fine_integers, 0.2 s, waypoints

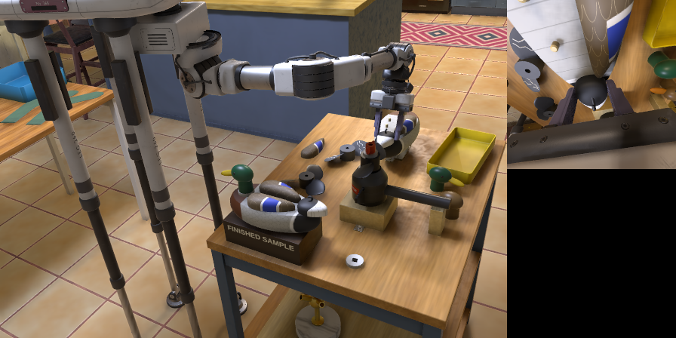R 730 116 933, -8 -34 -94, 98 -22 0, 48. Base. Camera 805 -1153 1635, -31 79 -53, 95 30 -11
73015,11593,93312,22573,18083,-4095,4767,0,0,0

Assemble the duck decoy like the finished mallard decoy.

73015,11590,92012,22586,18106,-4081,3764,1,-9,1
